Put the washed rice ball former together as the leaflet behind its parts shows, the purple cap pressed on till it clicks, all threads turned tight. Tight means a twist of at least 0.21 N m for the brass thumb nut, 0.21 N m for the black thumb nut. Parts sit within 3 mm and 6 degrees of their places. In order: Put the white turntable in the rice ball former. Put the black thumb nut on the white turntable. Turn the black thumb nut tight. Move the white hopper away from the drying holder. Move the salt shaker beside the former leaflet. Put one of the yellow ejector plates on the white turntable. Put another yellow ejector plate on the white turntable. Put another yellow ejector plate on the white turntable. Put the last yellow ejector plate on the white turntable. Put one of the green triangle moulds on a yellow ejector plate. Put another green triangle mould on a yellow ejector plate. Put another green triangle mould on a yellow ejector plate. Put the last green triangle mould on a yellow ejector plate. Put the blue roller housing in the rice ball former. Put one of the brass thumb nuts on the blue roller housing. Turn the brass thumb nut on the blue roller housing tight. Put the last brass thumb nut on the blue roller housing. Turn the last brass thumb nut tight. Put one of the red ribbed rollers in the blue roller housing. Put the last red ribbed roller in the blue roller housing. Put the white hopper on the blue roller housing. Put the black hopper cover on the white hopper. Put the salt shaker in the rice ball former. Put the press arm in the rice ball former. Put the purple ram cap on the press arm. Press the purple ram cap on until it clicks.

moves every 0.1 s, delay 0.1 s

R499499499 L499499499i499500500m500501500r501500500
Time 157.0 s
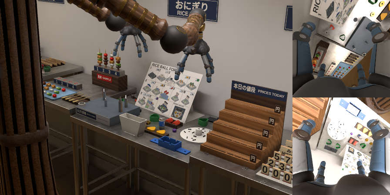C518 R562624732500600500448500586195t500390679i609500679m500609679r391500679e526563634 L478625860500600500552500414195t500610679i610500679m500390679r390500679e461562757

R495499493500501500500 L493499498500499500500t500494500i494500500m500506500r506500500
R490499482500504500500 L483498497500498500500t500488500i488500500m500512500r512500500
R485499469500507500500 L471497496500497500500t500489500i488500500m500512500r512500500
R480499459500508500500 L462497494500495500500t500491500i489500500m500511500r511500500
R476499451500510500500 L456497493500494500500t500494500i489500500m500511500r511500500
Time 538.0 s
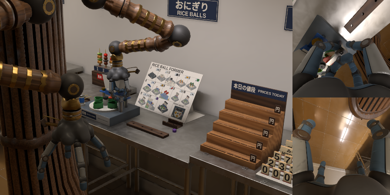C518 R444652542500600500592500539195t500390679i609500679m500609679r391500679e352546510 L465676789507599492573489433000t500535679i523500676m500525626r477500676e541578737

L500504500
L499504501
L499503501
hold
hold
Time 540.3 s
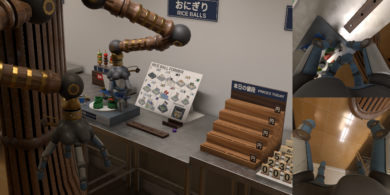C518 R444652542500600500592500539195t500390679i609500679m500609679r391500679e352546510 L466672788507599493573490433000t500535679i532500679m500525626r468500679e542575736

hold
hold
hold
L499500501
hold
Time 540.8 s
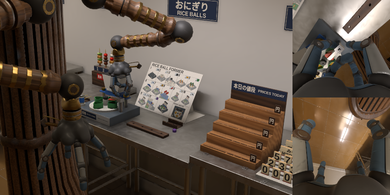C518 R444652542500600500592500539195t500390679i609500679m500609679r391500679e352546510 L467668788507599493573490432000t500535679i532500679m500525626r468500679e544572735

hold
hold
hold
L521493491501502501500t500499500i501500500m500456547r498500501
L543488481501504501500m500443552r498500500
L554493474501506502500r499500500
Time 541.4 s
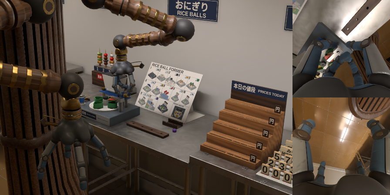C518 R443652543500600500592500538195t500390679i609500679m500609679r391500679e352546510 L474666785507600493571491431004t500534679i533500679m500510651r467500679e545570730

L556503472502506502500i501500500m500469516e506464435
L555512473502506501500e501469441
L553518475501506501500
L551524477501506501500
L550529478502506501500
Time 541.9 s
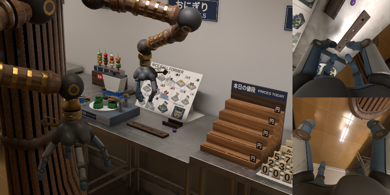C518 R444652542500600500592500539195t500390679i609500679m500609679r391500679e352546510 L504671770502600495563495423047t500534679i534500679m500467679r466500679e548552697

L548533477502505500500e491496470
L546535478502505500500e487509471
L542536481501505500500e482523468
L537534483501505500500e479531472
L530528486501504500500e480528476
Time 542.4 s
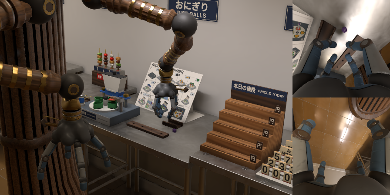C518 R444652542500600500592500539195t500390679i609500679m500609679r391500679e351546510 L530690758500600498555498417047t500534679i534500679m500466679r466500679e541556678

L524524489501503500500
L517519493
L510514497500501499500e491514494
L505508499e488517491
L501504500e490513492
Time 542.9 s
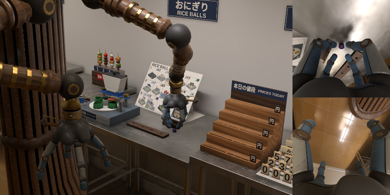C518 R444652542500600500592500539195t500390679i609500679m500609679r391500679e351546510 L541701752499600499552500414047t500534679i534500679m500466679r466500679e534567672

hold
hold
hold
hold
hold
L499506502501500500500t500494500i494500500m500505500r505500500
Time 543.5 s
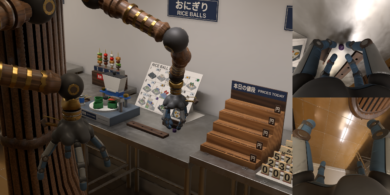C518 R444652542500600500592500539195t500390679i609500679m500609679r391500679e351546510 L541702752500600499552500414047t500534679i534500679m500466679r466500679e532570670

L498511502
L498512501t500494500m500505500r505500500
L499510501t500494500i494500500m500506500r505500500
L500507501t500494500i494500500m500505500r505500500
L500504501t500494500i494500500m500506500r505500500
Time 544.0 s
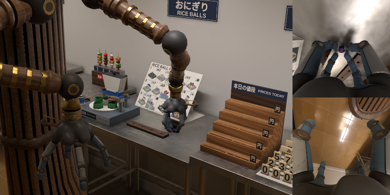C518 R444652542500600500592500539195t500390679i609500679m500609679r391500679e351546510 L540707753500600500552500414033t500525679i527500679m500473679r473500679e531573671

Lt500494500i494500500m500506500r505500500
Lt500494500i494500500m500506500r505500500
L499501501500499500500t500494500i494500500m500506500r506500500
Lt500494500i494500500m500506500r506500500
Lt500500499i498500499m500501499r506500499
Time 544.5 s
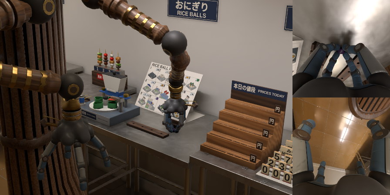C518 R444652542500600500592500538195t500390679i609500679m500609679r391500679e351546510 L541708752500600501552500415018t500518680i519500680m500479680r479500680e531574671

Lt500495497i494500496m500507496r505500497
Lt500492495i488500493m500512493r510500494
Lt500488494i483500491m499517491r514500492
L499500502t500488494r515500492
L499495502m500517491
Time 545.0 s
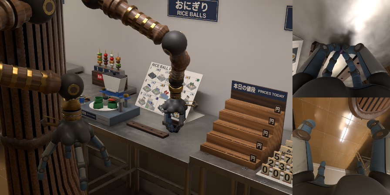C518 R444652542500600500592500539195t500390679i609500679m500609679r391500679e352546510 L541708752500600500552500415016t500516679i517500679m500480679r481500679e531574671

L498489502
L490481505
L480474510
L471467514
L463462518e506489502
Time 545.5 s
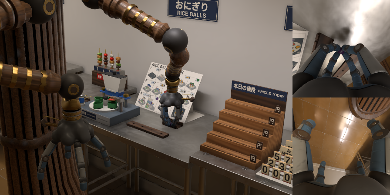C518 R444652542500600500592500539195t500390679i609500679m500609679r391500679e351546510 L535698755500600501552500415016t500516679i517500679m500480679r481500679e531571669

L458460521
L456459523499499500500
L454460524
L453463524
L450467525500499501500
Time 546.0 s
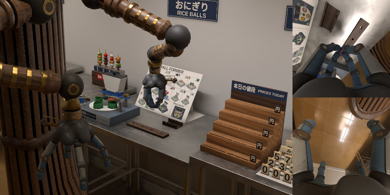C518 R444652542500600500592500539195t500390679i609500679m500609679r391500679e351546510 L511675767501600500553500415016t500516679i517500679m500480679r481500679e534568672

L447471527e508514532
L445477528e507521542
L444483528
L446490527
L450496525499499500500
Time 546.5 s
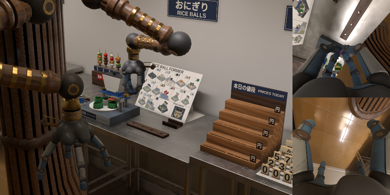C518 R444652542500600500592500539195t500390679i609500679m500609679r391500679e351546510 L482662781500600501554500416016t500516679i517500679m500480679r481500679e537578692

L459506521
L469514515
L483517508
L493516504
L498511502
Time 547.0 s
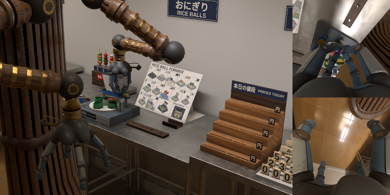C518 R444652542500600500592500538195t500390679i609500679m500609679r391500679e352546510 L465667789501600500554499416016t500516679i517500679m500480679r481500679e533593711

L499506500
hold
hold
hold
L500501501500500501500
L501501500501500501500
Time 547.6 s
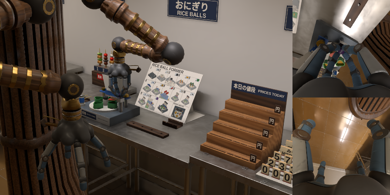C518 R444652542500600500592500539195t500390679i609500679m500609679r391500679e352546510 L465669789500600500555500416016t500516679i517500679m500480679r481500679e532594711

L501502499501499501500
L501502499
L500502500500500501500
L500503501
L500505501
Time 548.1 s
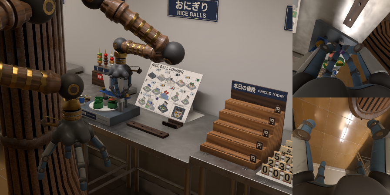C518 R444652542500600500592500539195t500390679i609500679m500609679r391500679e352546510 L466670788498600501555502417016t500516679i517500679m500480679r481500679e532593708

L499505501
L499504501i485499492r515500491
hold
L499502501
hold
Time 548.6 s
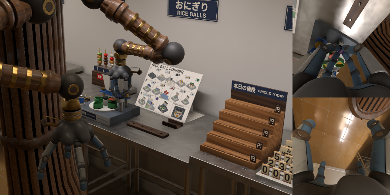C518 R444652542500600500592500539195t500390679i609500679m500609679r391500679e352546510 L466672788498600501555502417016t500516679i517500679m500480679r481500678e532593708

hold
hold
L499500501
hold
hold
hold
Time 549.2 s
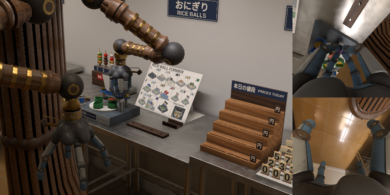C518 R444652542500600500592500539195t500390679i609500679m500609679r391500679e352546510 L466672788498600501555502417016t500516679i517499679m500480679r481500678e532593708

Lt500494496i491500495m500510495r509500495
L500502502t500499499i498500499m500502499r502500499
Lt500501500i501500500m500499500r499500500
L499502501t500501500i502500500m500498500r499500500
Lt500502500i502500500m500498500r498500500
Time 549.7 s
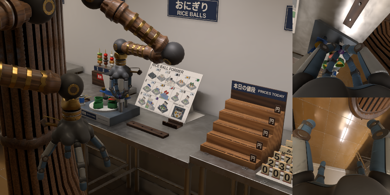C518 R444652542500600500592500539195t500390679i609500679m500609679r391500679e352546510 L466672788498600501555502417019t500517679i518500679m500479680r480500679e532593708

Lt500503500i503500500m500498500r498500500
Lt500509500i508500500m500493500r492500500
Li510500500m500492499r493500500
Lt500505500i510500501m500492499r496500500
Li504500501m500498500r500501500
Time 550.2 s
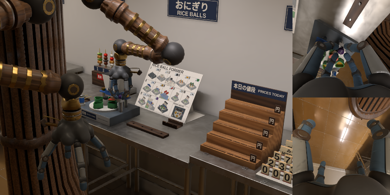C518 R444652542500600500592500539195t500390679i609500679m500609679r391500679e352546510 L465672788498600501555502417034t500526679i526500678m500472679r473500679e532593708

Li500500501m500502500r501500500
Li498500500
L500499502m500503500
L499496502499500498500
L498493501
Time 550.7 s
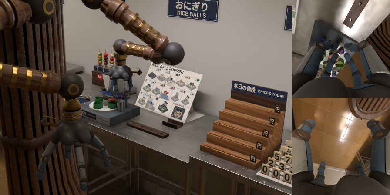C518 R444652542500600500592500539195t500390679i609500679m500609679r391500679e352546510 L466672788499600501555502416033t500526679i527500679m500473679r473500679e532593708

L498493501
L498494501
hold
hold
hold
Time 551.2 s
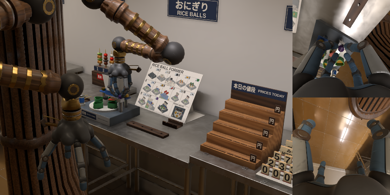C518 R444652542500600500592500539195t500390679i609500679m500609679r391500679e352546510 L465669788500600500555500417033t500526679i527500679m500474679r473500679e532593710

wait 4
Lt500495500i495500500m500504500r504500500
L500499501499500500500t500494500m500505500r505500500
Lt500494500i494500500m500505500r505500500
Lt500494500i494500500m500505500r505500500
Lt500494500i494500500m500505500r505500500
Lt500494500i494500500m500505500r505500500
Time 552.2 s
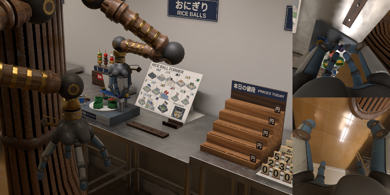C518 R444652542500600500592500539195t500390679i609500679m500609679r391500679e352546510 L465669788500600500555500417021t500519679i521500679m500479679r479500679e532593710

Lt500494500i494500500m500506500r506500500
Lt500494500i494500500m500506500r506500500
Lt500494499i493500499m500506499r506500499
Lt500494499i493500499m500506499r506500499
L499502501i492500499m500502499r506500499
